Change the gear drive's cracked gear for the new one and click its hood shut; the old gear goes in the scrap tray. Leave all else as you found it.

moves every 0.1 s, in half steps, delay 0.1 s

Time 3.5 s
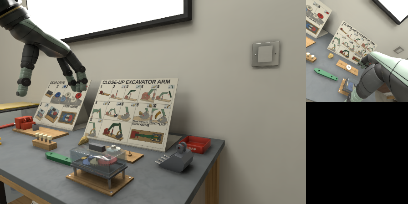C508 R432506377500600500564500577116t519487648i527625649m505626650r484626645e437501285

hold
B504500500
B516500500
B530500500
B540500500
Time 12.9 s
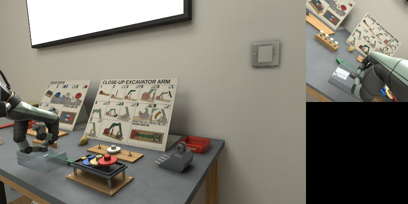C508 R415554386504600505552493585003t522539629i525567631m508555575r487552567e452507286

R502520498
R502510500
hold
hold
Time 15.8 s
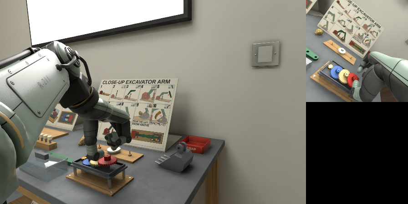C508 R469551368503600506552494585016t522532629i523581631m508552590r487548580e471510253

hold
R498500500
hold
hold
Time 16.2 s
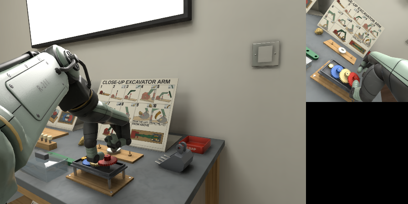C508 R469552368503600506552493585016t522532629i523581631m508552590r487548580e471510253

hold
R500506500t500503500i500496500
R500512500t500505500i501495500
R500512500i501495500
R502508500i501495500
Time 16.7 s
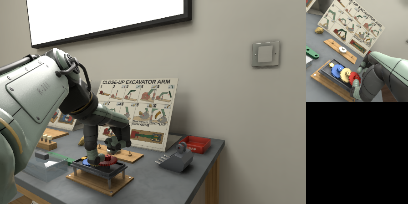C508 R469553368503600506552493585011t522535629i523577631m508552590r487548580e471510253

R502504500i500495500
R500502500t500501500i500495500
Rt500502500i500495500
Rt500503500i501495500
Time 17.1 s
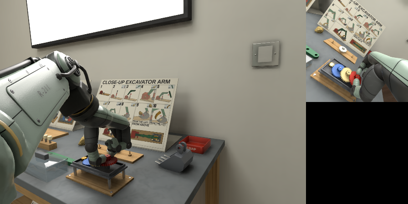C508 R469554368503600506552493585006t522537629i524571631m508552590r487548580e471510252

Rt500503500i501495500
Rt500500499i500499499
Rt500502498i500497497m500500499r500500498
Rt501505497i501494496m500500496r500500496
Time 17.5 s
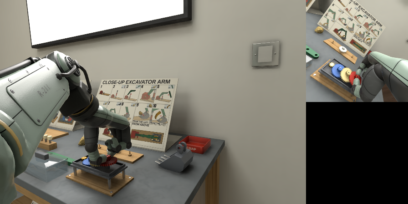C508 R469554368503600506552493585004t522538629i524569631m508552590r487548580e471510252

Rt501507497i501493496
Ri501494497m500500496r500500496
Rt501507498i501493497m500500496r500500497
Rm500500496r500500497
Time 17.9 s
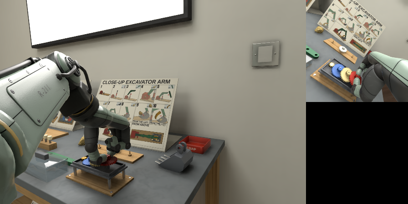C508 R469554368503600506552493585002t522540628i525568630m508553585r487548575e471510252

R500498500m500500496r500501497
R500486500m500500496r500501497
R500470502
R501456510m500500497r500501497
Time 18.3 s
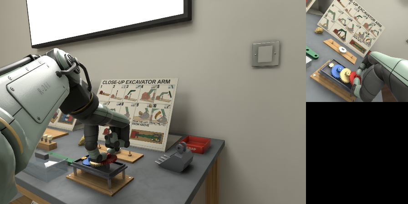C508 R469552368503600506552493585002t523540628i525568630m508553579r487549571e471510253

R507450524
R515466555m500501498r500501498
R521488581498500498500r500501498
R525498596
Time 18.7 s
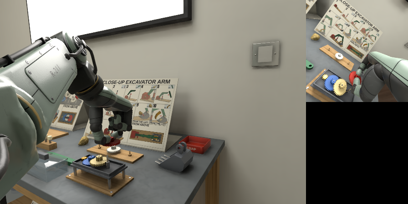C508 R471544376503600506552493585002t523540628i525568630m508553577r487550568e469510260

R526502600
R527514596
R523530585
R517554559
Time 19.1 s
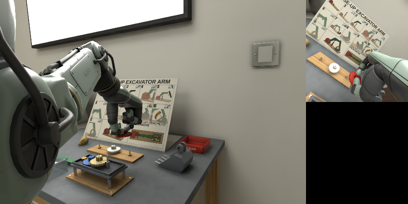C508 R477546398504600504552494585002t523540628i525568630m508554576r487551567e468509281

R508572533
R503564512
R502542502
R500520498
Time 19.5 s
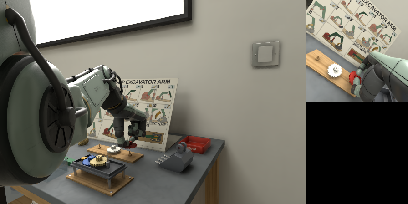C508 R479559405504600504552494585002t523540628i525568630m508554576r487551567e468508288

hold
hold
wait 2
R500500498
R500502498502500498500
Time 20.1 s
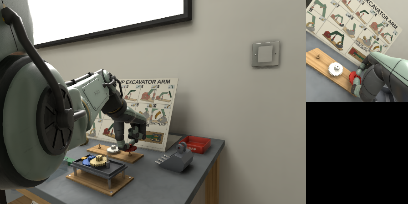C508 R479561405504600505552493585002t523540628i525568630m508554576r487551567e468508287

R500506498
R500508498502500498500
R500508500
R500510500
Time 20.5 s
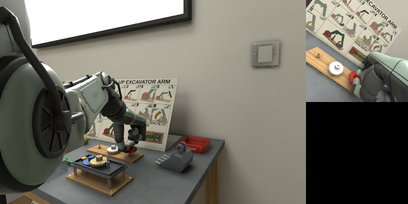C508 R479562404505600507552491585002t523540628i525568630m508554576r487551567e468508286

R500510500
R500510500
R500508500
R500506500
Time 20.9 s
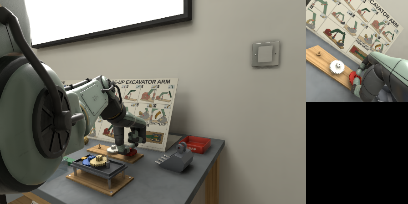C508 R479564404505600507552491585002t523540628i525568630m508554576r487551567e468508286

R500506500
hold
hold
hold
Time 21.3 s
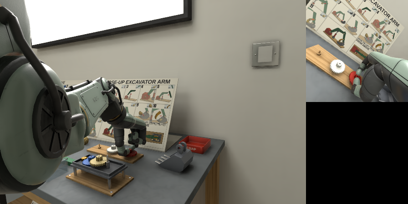C508 R479565404505600507552491585002t523540628i525568630m508554576r487551567e468508286

Rt500503499i500496499
R500498500t500499500i500499500
Ri500501500
R500498500
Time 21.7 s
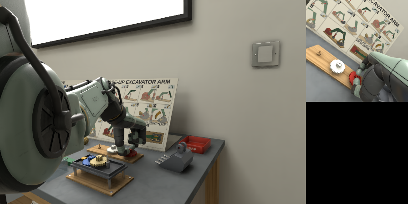C508 R479565404505600507552491585004t522539628i524568631m508554576r487551567e468508286

R500496500t500500499i500501499
R500494500t500499499i500501499
R500484500t500494501i499505499m500500501r500500501
R500470498t500490502i498512499m500499506r500498506
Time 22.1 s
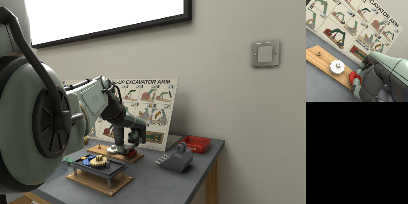C508 R479564404505600507552491585006t522538628i524570630m508554576r487551567e468508286

R496446492t500493500i499511500m500498509
R491426481t500498500i499506501m500499509r500499507
R480424461t500502500m500500506r500499507
R468438438498500502500t500502500m500501504
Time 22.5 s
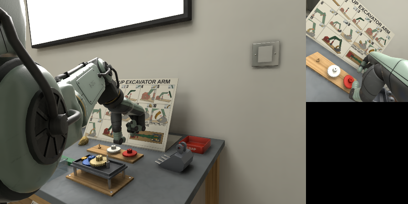C508 R477551401505600508552491585018t522530629i523581631m508552586r487549575e468509285

R460462422
R455484413r500500501
R455498411498500502500r500500501
R459506415
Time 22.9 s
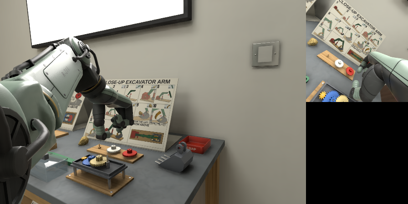C508 R468544384505600507552491585017t522532629i523581631m508553589r487548579e468510272

R470528436
R480546463
R489546483
R498534496498500502500
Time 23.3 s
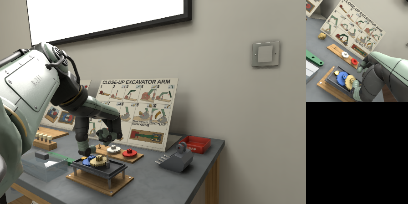C508 R462550372504600507552492585017t522532629i523581631m508553589r487548580e470510259

R500518498
R500506498
hold
hold
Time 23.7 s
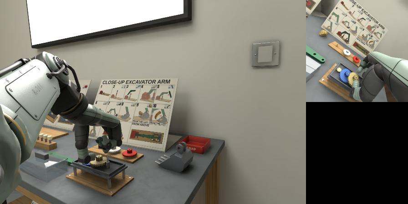C508 R462554372503600506552493585017t522532629i523581631m508553589r487548580e471510258

hold
R500506502t500503500i501496500
R500510502t500505500i501495500
R500510502i501495500
R500510500i500495500
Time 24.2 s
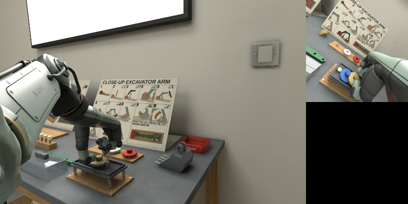C508 R462555372503600506552493585013t522534629i524578631m508553589r487548580e471510258

Ri500495500
Rt500501500i500495500
Rt500502500i501495500
Rt500503500i501495500
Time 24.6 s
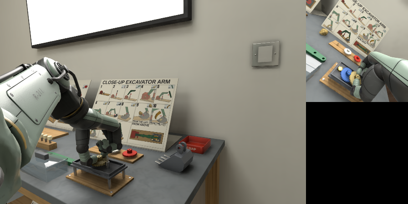C508 R462556372503600506552493585007t522537629i524572631m508553589r487548580e471510258

Rt500503500i501494500
Rt500499500i500499499
Rt500502499i500497498r500500499
Rt501505497i501495496m500500496r500500497
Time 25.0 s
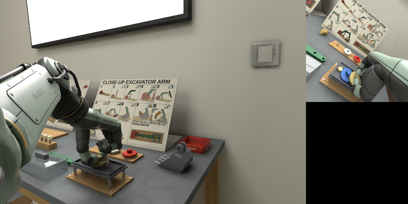C508 R462556372503600506552493585003t522538629i525568632m508553589r487548580e471510258

Rt501507497i501493496r500500496
Rm500500496r500500496
Rt500507498i501492497m500500496r500500497
Rm500500496r500500497
